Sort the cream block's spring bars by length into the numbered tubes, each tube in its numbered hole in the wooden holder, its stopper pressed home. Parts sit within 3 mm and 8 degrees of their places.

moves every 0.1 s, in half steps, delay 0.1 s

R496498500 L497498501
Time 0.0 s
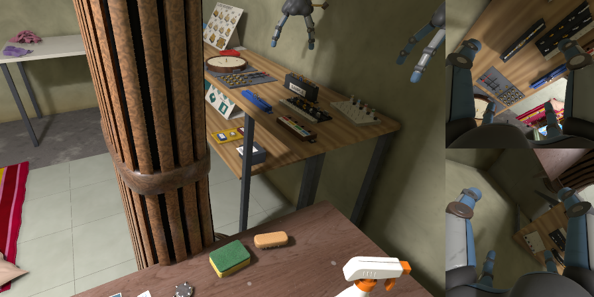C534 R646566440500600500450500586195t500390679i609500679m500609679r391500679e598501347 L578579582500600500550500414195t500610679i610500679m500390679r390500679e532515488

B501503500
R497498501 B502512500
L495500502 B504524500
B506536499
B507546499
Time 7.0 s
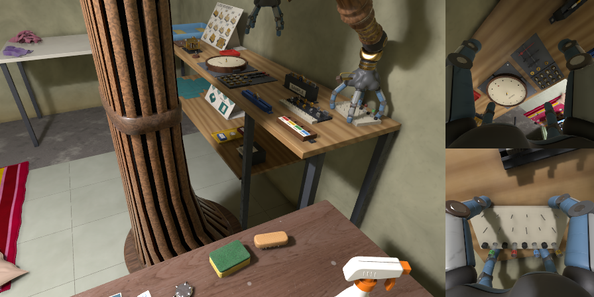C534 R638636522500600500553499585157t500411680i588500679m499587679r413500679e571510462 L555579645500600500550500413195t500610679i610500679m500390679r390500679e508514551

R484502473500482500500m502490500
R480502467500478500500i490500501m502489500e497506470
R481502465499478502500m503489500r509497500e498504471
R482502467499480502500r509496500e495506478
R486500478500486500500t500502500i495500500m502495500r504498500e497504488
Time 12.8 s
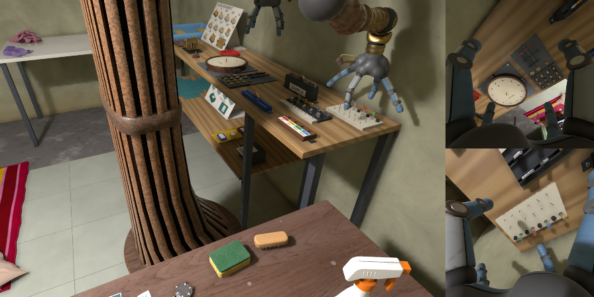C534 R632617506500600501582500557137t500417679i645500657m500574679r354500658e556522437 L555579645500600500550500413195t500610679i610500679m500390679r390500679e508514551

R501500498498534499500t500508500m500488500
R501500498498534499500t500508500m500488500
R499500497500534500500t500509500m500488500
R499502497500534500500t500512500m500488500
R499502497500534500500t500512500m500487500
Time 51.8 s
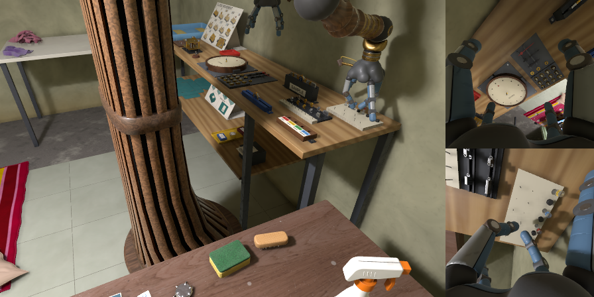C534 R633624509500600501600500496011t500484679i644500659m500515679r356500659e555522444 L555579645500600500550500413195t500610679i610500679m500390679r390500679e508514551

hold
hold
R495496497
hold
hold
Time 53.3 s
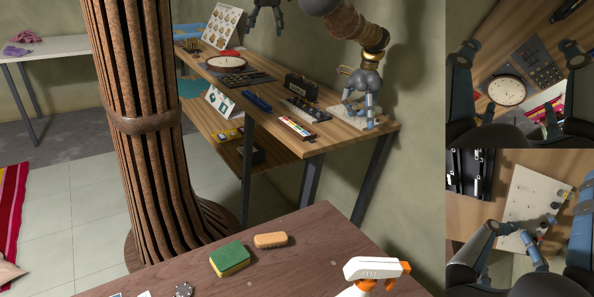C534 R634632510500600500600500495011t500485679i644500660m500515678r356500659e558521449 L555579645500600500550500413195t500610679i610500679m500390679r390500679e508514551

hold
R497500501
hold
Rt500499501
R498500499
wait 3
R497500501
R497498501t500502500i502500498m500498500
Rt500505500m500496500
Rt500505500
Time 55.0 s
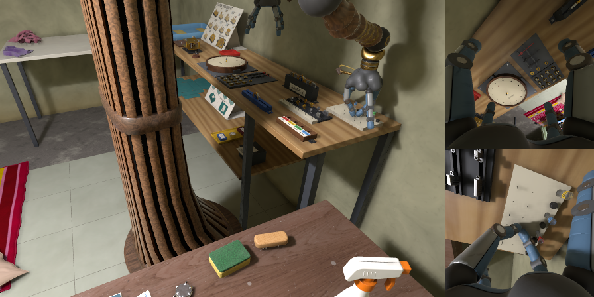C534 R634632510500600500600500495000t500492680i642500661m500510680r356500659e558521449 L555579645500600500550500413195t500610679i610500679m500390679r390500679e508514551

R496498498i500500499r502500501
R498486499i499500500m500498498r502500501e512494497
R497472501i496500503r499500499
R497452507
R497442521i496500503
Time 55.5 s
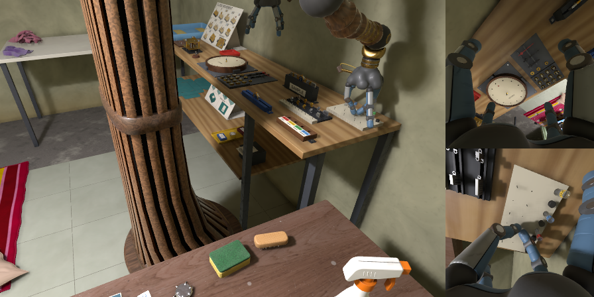C534 R634629510501600500600499495000t500492679i641500661m500510678r363500665e558521447 L555579645500600500550500413195t500610679i610500679m500390679r390500679e508515551

R500458553
R500484586
R500496599
R501498591
R499498568
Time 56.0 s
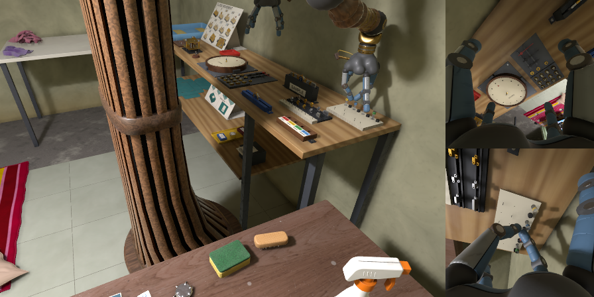C534 R634621526500600500600500495000t500492679i637500664m500510678r363500665e564517456 L555579645500600500550500413195t500610679i610500679m500390679r390500679e508515551

R496496542
R494496517
R497496501
hold
hold
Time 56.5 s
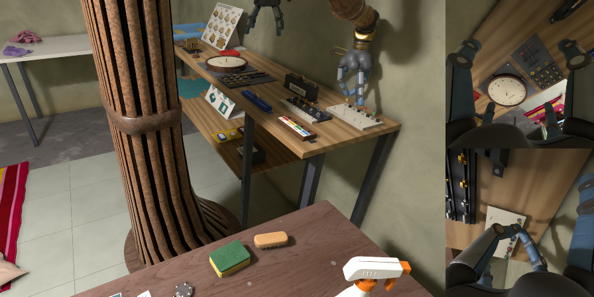C534 R634621537500600500600500495000t500492679i637500664m500510678r363500665e568513465 L555579645500600500550500413195t500610679i610500679m500390679r390500679e508515551

hold
hold
R496508500
R494514499t500501499m500498499r497500498
R495510497m500499500r499500499
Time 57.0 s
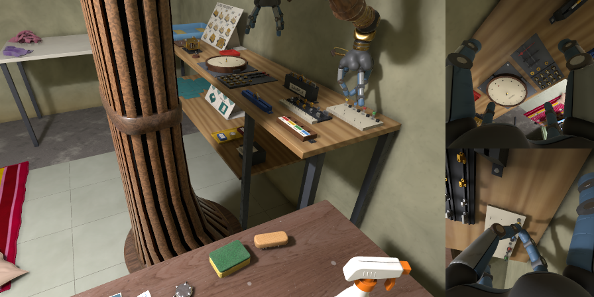C534 R635622537500600500600500495000t500492679i637500664m500510678r363500665e568513466 L555579645500600500550500413195t500610679i610500679m500390679r390500679e508515551

Rt500499500m500501500r501500500
Rt500499500m500501500r501500501
Rt500498500m500502499
Rt500497500m500503500
Rt500494500i501500499m500505500r499500500
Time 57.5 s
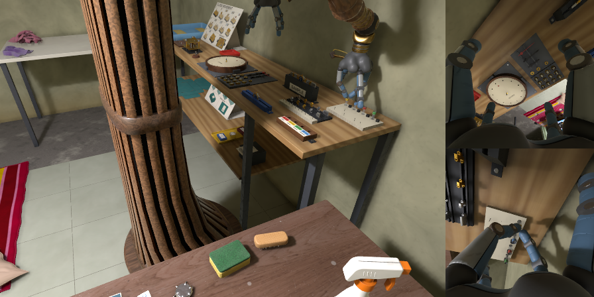C534 R634624537500600500600500495001t500490679i637500664m500511678r362500665e568512467 L555579645500600500550500413195t500610679i610500679m500390679r390500679e508515551

Ri505500496m500503500r496500496
Ri507500495m500502500r493500494
Rm500501501r493500494
R496496498i504500497r495500496
R490492493i502500498e506496496
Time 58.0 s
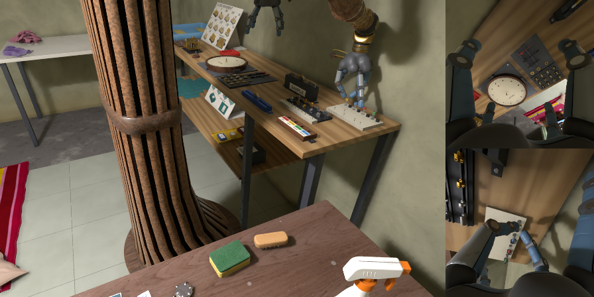C534 R634624537500600500600500495011t500484679i644500660m500515678r357500660e568512466 L555579645500600500550500413195t500610679i610500679m500390679r390500679e508515551

R480488486r499500499
R462492473
R444498463
R440502459r499500499
R444504460
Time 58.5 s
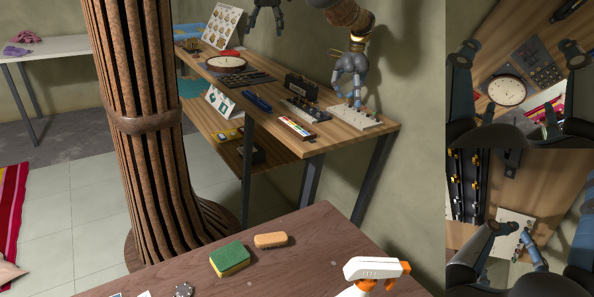C534 R627622532500600500600500495012t500484679i645500658m500516679r355500658e561519457 L555579645500600500550500413195t500610679i610500679m500390679r390500679e508514551

R456506471
R471504482
R485502491
hold
hold
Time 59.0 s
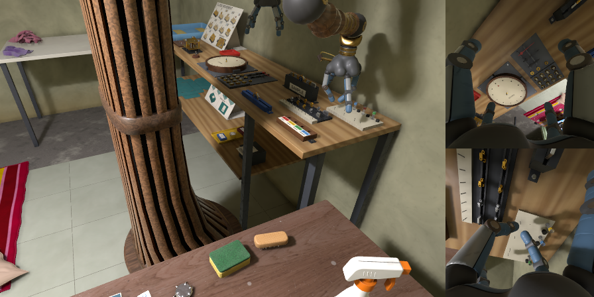C534 R617624525500600500600500495012t500484679i645500658m500516679r354500658e550526450 L555579645500600500550500413195t500610679i610500679m500390679r390500679e508514551

hold
hold
hold
hold
R496498498
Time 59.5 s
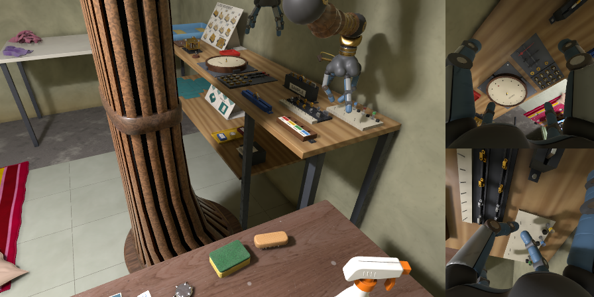C534 R618624525500600500600500495012t500484679i645500658m500516679r354500658e550526450 L555579645500600500550500413195t500610679i610500679m500390679r390500679e508514551

hold
hold
hold
R498508499
R500518500
R502526501e525488512
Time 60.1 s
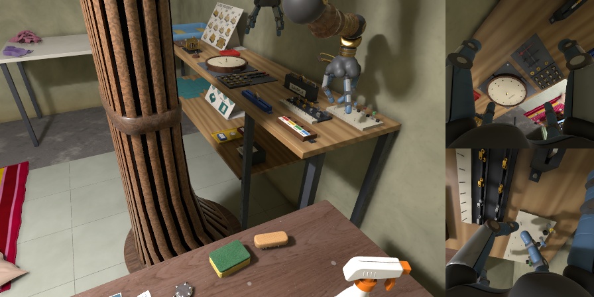C534 R618625525500600500600500495012t500484679i645500658m500516679r354500658e550525450 L555579645500600500550500413195t500610679i610500679m500390679r390500679e508514551

R501530503
R502524501
R498516499
hold
hold
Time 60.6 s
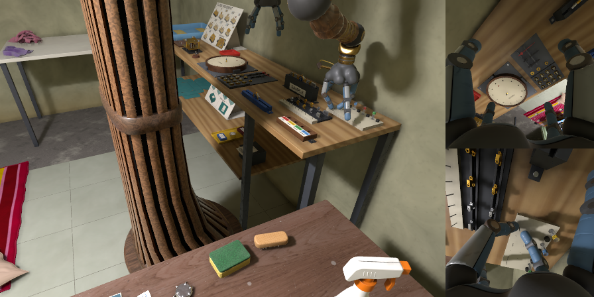C534 R618632526500600500600500495012t500484679i645500658m500516679r354500658e553524452 L555579645500600500550500413195t500610679i610500679m500390679r390500679e508514551

R498498499
hold
Rt500505500m500495500
hold
Rt500505500m500494500
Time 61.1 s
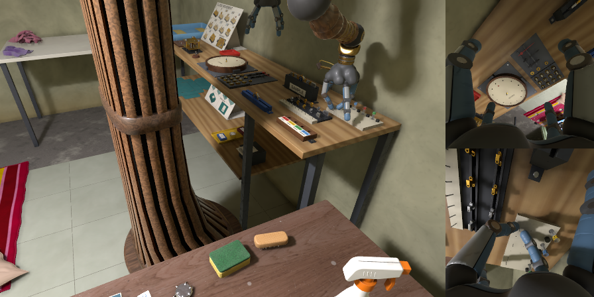C534 R618632526500600500600500495007t500487679i645500658m500514679r354500658e553524453 L555579645500600500550500413195t500610679i610500679m500390679r390500679e508514551

Rt500505500m500494499
Rt500505500m500494499
Rt500501499i500500501m500497498r501500501
R496494498t500501498i496500503m500497497r504500504
R498484499i494500505r506500505
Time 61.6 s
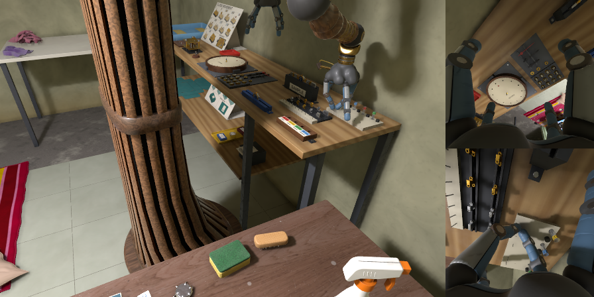C534 R618632526500600500600500495000t500491679i646500658m500509679r354500658e553524453 L555579645500600500550500413195t500610679i610500679m500390679r390500679e508514551

R498468499i494500505m500498499
R498454499
R514454509i497500503r503500502
R538466527
R554480541
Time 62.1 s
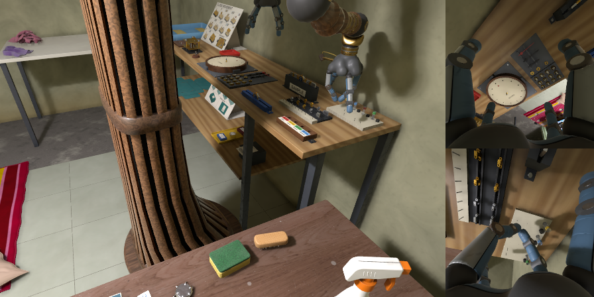C534 R621623527501600500600499495000t500490678i639500664m500509679r362500664e552524451 L555579645500600500550500413195t500610679i610500679m500390679r390500679e508514551

R557492544
R549496536i501500499r501500501
R533496524
R515496511
R501496503i499500501
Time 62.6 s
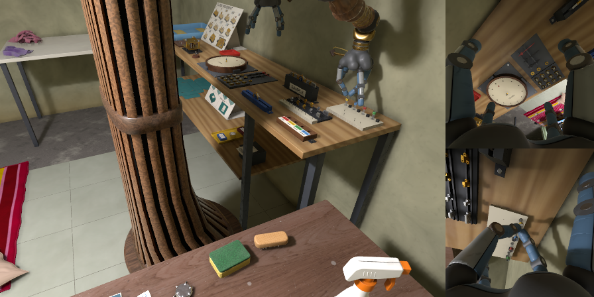C534 R634621537500600499600500495000t500490678i638500664m500509679r363500665e567513464 L555579645500600500550500413195t500610679i610500679m500390679r390500679e508515551

hold
hold
Ri501500499
hold
hold
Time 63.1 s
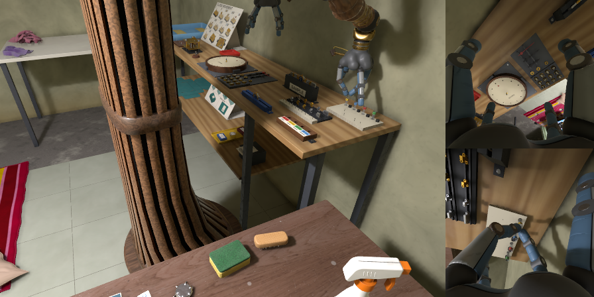C534 R634621537500600500600500495000t500490678i638500664m500509679r363500665e567513465 L555579645500600500550500413195t500610679i610500679m500390679r390500679e508515551

R498498499i499500500
R498498499
hold
hold
hold
R498506499
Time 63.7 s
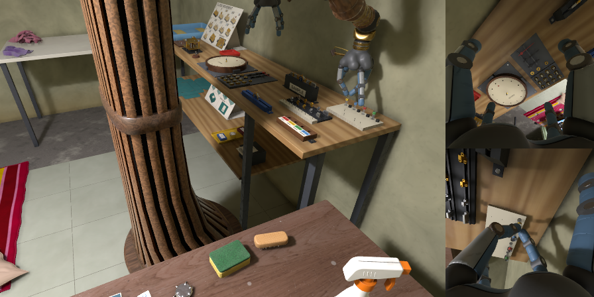C534 R634621537500600500600500495000t500490678i637500664m500509679r363500665e568513465 L555579645500600500550500413195t500610679i610500679m500390679r390500679e508515551

R499514497i500500501m500498499
R497510496t500501500i500500501m500499500
Rt500499500i499500500m500501500
Rt500498500m500501500
Rt500498500m500502500
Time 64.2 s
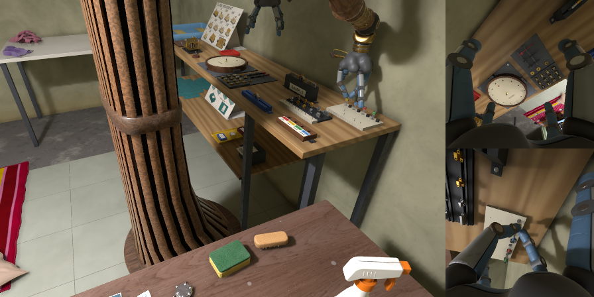C534 R635624537500600500600500495000t500490679i637500665m500510679r363500665e568512466 L555579645500600500550500413195t500610679i610500679m500390679r390500679e508515551

Rt500497500m500503500
Rt500496500i504500497m500505500r496500497
Ri506500496r494500495
Ri506500496r493500494
Ri505500496m500502500r495500495
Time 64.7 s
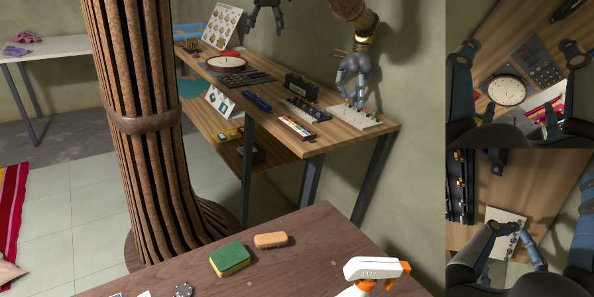C534 R635624537500600500600500495009t500485679i640500662m500514679r360500663e568512466 L555579645500600500550500413195t500610679i610500679m500390679r390500679e508515551

Ri503500497r496500497
R495492487500498500500e508496493
R492488470i502500499
R489490444500494500500
R485496420500492500500
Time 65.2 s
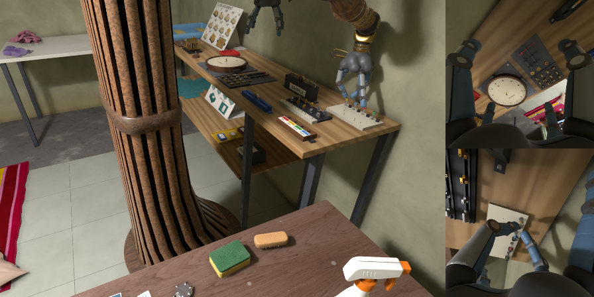C534 R634623534500600500600500496011t500485679i646500657m500516679r354500657e567514462 L555579645500600500550500413195t500610679i610500679m500390679r390500679e508515551

R482500406500492500500
R482502401500492500500
R483504404499494502500e460522444
R484504415497496501500e466516455
R488504437e474512470
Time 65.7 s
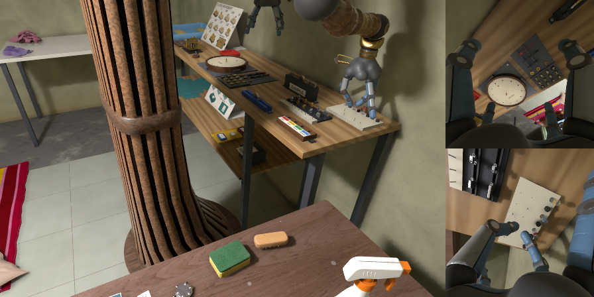C534 R631622510500600501600500503011t500485679i646500658m500516679r354500658e554523443 L555579644500600500550500413195t500610679i610500679m500390679r390500679e508514551

R489504457
R495500478
hold
hold
R497508501
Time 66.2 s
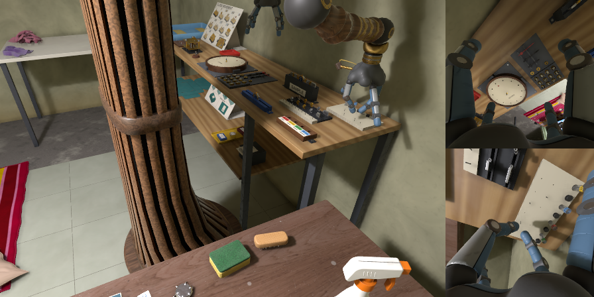C534 R629623500500600500600500504011t500485679i646500658m500516679r354500658e548526438 L555579645500600500550500413195t500610679i610500679m500390679r390500679e508515551

R497520501
R497528501
R499532502
R498526499
R498516499
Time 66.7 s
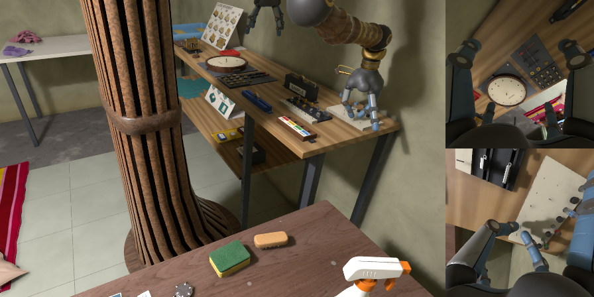C534 R629630500500600500600500504011t500485679i646500658m500516679r354500658e550525440 L555579645500600500550500413195t500610679i610500679m500390679r390500679e508515551

R498506499
hold
Rm500498500
Rm500495500
hold
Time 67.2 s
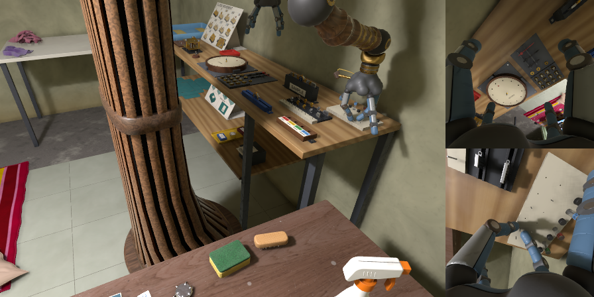C534 R629632500500600500600500504011t500485679i646500658m500515679r354500658e551525441 L555579645500600500550500413195t500610679i610500679m500390679r390500679e508515551

Rm500495500
Rm500495500
Rm500495500
Rt500503499i499500501m500497498r501500501
Ri497500502m500497498r503500502
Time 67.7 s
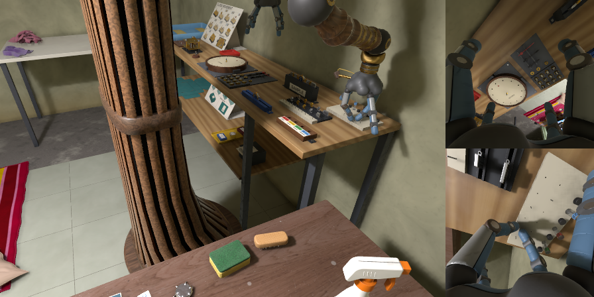C534 R630632500500600500600500504004t500485679i646500658m500509679r354500658e551525441 L555579645500600500550500413195t500610679i610500679m500390679r390500679e508515551

R496496500t500503499i496500503r504500503
R496486498i496500503r503500502
R496472500t500501500i495500504r505500504
R497454505i495500504
R500442520r504500503
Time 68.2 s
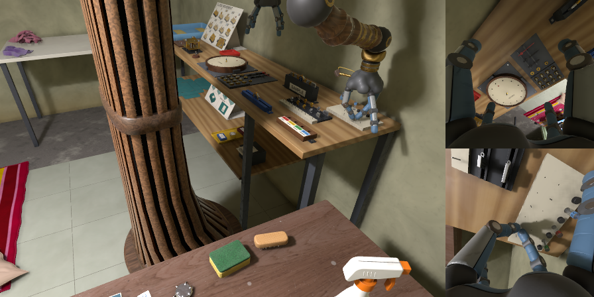C534 R629629500500600500600500504000t500488678i641500662m500507678r359500662e550526440 L555579645500600500550500413195t500610679i610500679m500390679r390500679e508515551

R502458552t500500501i507500494m500500501r493500494e538480518
R508484583t500503501m500499501e564466543
R511496598t500504501e570462564
R512498601t500505500e563460574
R511498595t500502499i501500500m500496498r499500500e555460576
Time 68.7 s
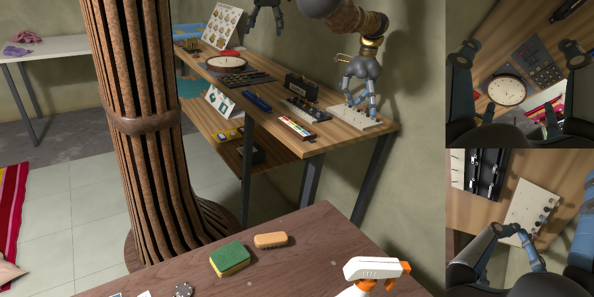C534 R631621516500600499600500504000t500490679i645500658m500507680r355500658e559521447 L555579645500600500550500413195t500610679i610500679m500390679r390500679e508514551

R507496585t500503498i496500503m500495497r504500503e546460577
R504496562i494500505r506500505
R502496538i494500505r506500505
R499498517i496500504r504500504
R498498504i497500503r503500503
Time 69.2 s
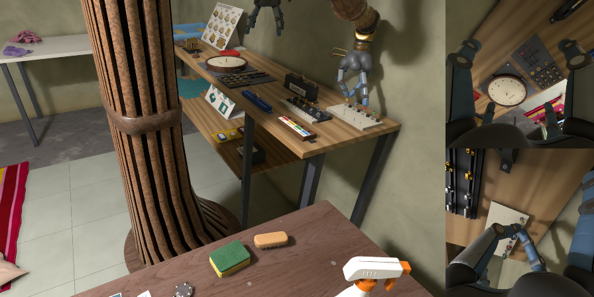C534 R634621536500600499600500504000t500491679i641500662m500507679r359500662e569512464 L555579645500600500550500413195t500610679i610500679m500390679r390500679e508515551

Ri497500502r503500502
Ri500500499r499500499
Ri500500499r500500499
Ri499500500r501500500
Ri499500501r502500501
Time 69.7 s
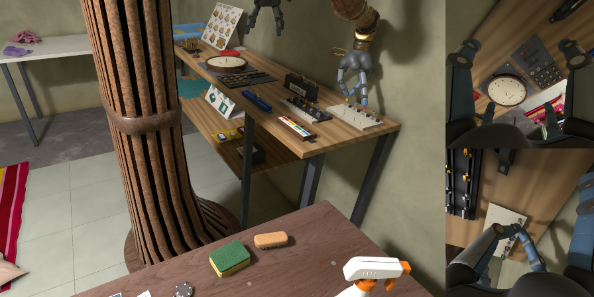C534 R634622537500600500600500504000t500491679i638500664m500507679r362500664e569512464 L555579645500600500550500413195t500610679i610500679m500390679r390500679e508515551

R495496497
hold
hold
Rt500502499m500496498
hold
R496498489t500501499i501500500m500497498r499500500
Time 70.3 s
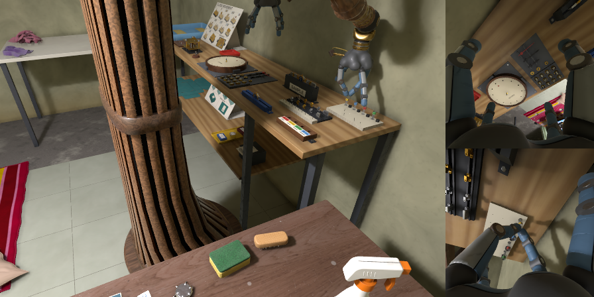C534 R634621537500600500600500504000t500491679i637500665m500507679r364500665e569512464 L555579645500600500550500413195t500610679i610500679m500390679r390500679e508515551

R494498475t500498499i504500497m500502499r496500497
R491498454t500494499i507500494m500508499r492500494
R488496431t500494500i507500494m500509500r492500494
R484498411
R485500405
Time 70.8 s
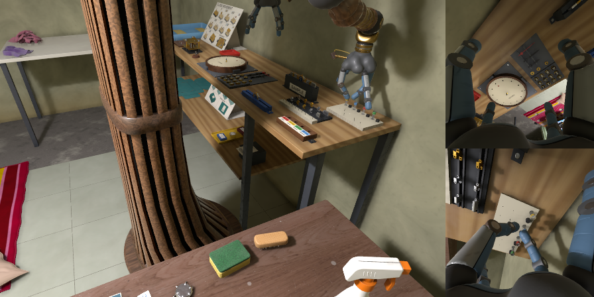C534 R632621525500600500600500504009t500485679i645500659m500514678r354500658e564517455 L555579645500600500550500413195t500610679i610500679m500390679r390500679e508515551

R484504406m500501500e462524445
R483508413e465518453
R487510428r498500498
R492508450
R494506471
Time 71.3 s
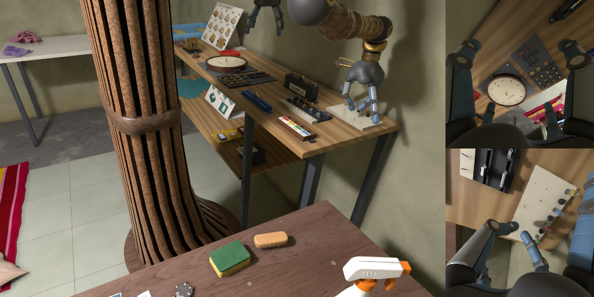C534 R629623502500600500600500504012t500484679i646500658m500516679r356500659e550525439 L555579644500600500550500413195t500610679i610500679m500390679r390500679e508514551

hold
hold
hold
hold
R496508500
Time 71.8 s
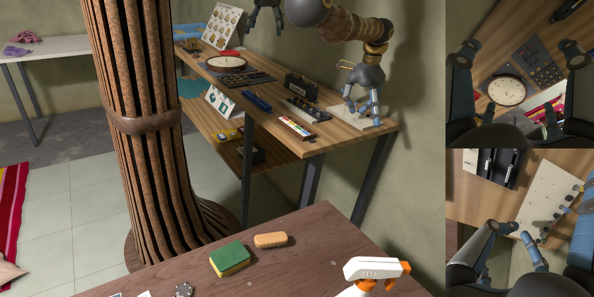C534 R629624500500600500600500504012t500484679i646500658m500516679r356500659e549526438 L555579645500600500550500413195t500610679i610500679m500390679r390500679e508514551

R497520501
R496528503
R498530504
R499524502
R497514501
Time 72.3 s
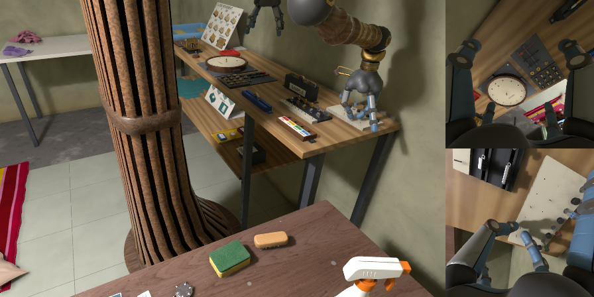C534 R629631500500600499600500504012t500484679i646500658m500516679r356500659e550525440 L555579645500600500550500413195t500610679i610500679m500390679r390500679e508514551

R496506498
hold
hold
hold
Rt500505500m500496501r498500498
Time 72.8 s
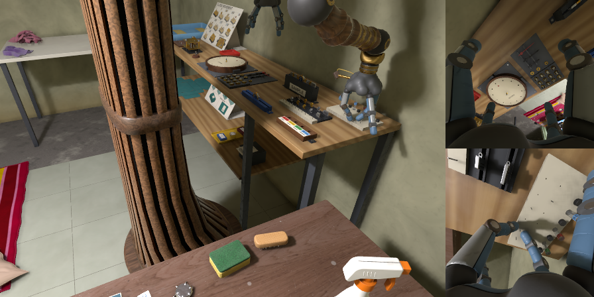C534 R629632500500600500600500504012t500484679i646500658m500515678r356500659e551525441 L555579645500600500550500413195t500610679i610500679m500390679r390500679e508514551

hold
Rt500505500m500495500
Rt500501499m500494500
Rm500494499
Rt500505498i498500501m500497498r498500498
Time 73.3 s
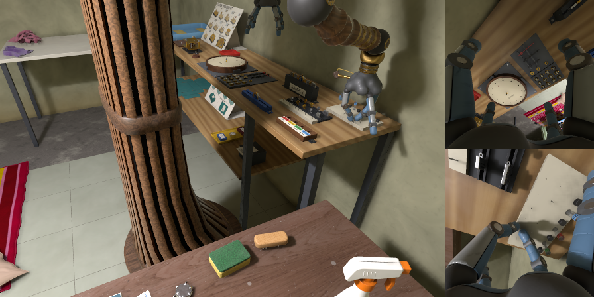C534 R629632500500600500600500504004t500486680i646500658m500510679r357500660e551525441 L555579645500600500550500413195t500610679i610500679m500390679r390500679e508514551

Ri497500503r500500499
Ri495500504r501500500
Ri494500505r501500500
Rt500504498i497500502
hold
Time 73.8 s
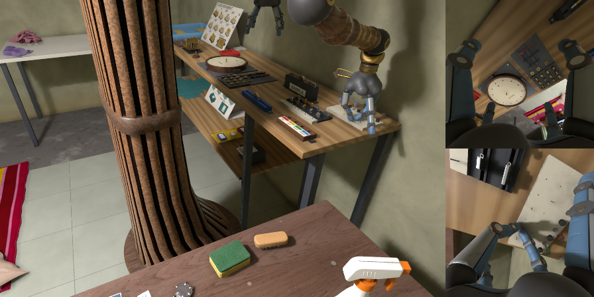C534 R629632500500600500600500504002t500488680i636500666m500510679r364500666e551525441 L555579645500600500550500413195t500610679i610500679m500390679r390500679e508514551

Ri505500496r495500496
R500498500
R500496500r495500496
R500492500t500504498
hold
hold
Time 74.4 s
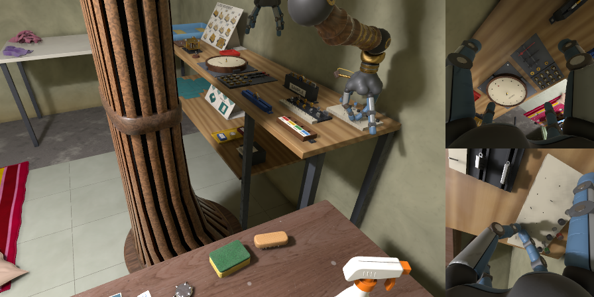C534 R629631500500600500600500504000t500490679i637500665m500509678r362500665e551525441 L555579645500600500550500413195t500610679i610500679m500390679r390500679e508514551

hold
R496500500
R496502500i502500498r498500498
Rt500501500i501500499m500499500r499500499
Rt500499500i501500500m500501500r499500500
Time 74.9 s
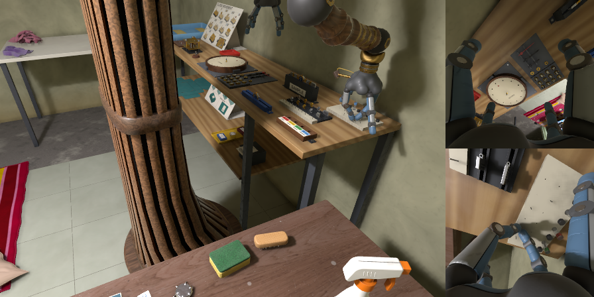C534 R629632500500600500600500504000t500491679i637500665m500509678r362500665e551525441 L555579645500600500550500413195t500610679i610500679m500390679r390500679e508514551

Rt500498500m500501500
Rt500497500m500502500
Rt500497500i501500500m500503500
Rt500496500i503500498m500504500r497500498
Ri505500496m500504500r495500496
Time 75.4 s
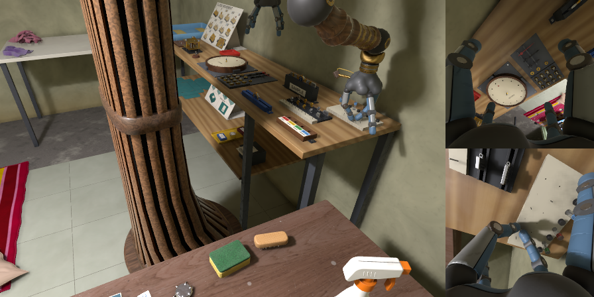C534 R629632500500600500600500504004t500488679i638500664m500511678r362500664e550525441 L555579645500600500550500413195t500610679i610500679m500390679r390500679e508514551

Ri506500495r494500495
Rt500499500i505500495
R498498499i504500496r496500497
Ri503500497
R497496501i505500496
